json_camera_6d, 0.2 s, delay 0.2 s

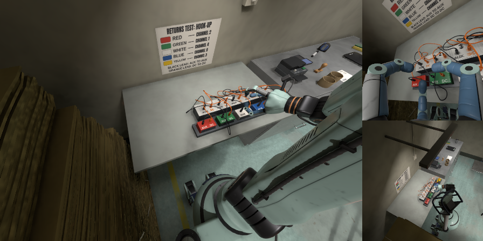R 295 -104 543, -57 -31 76, 55 54 64, 40, tips 0 -28 133, 25 14 133, -24 14 133. Base. Camera 1503, 0 -53 -85
{"arm": {"position": [0.295, -0.104, 0.543], "rotation": [0.607, -0.783, 0.135, 0.551, 0.537, 0.639], "gripper": 0.040, "thumb": [0.000, -0.028, 0.133], "index": [0.025, 0.014, 0.133], "middle": [-0.024, 0.014, 0.133]}, "base": [0.000, 0.000, 0.000]}

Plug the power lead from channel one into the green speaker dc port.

{"arm": {"position": [0.295, -0.115, 0.526], "rotation": [0.606, -0.784, 0.135, 0.548, 0.535, 0.643], "gripper": 0.040, "thumb": [0.000, -0.028, 0.133], "index": [0.025, 0.014, 0.133], "middle": [-0.024, 0.014, 0.132]}, "base": [0.000, 0.000, 0.000]}
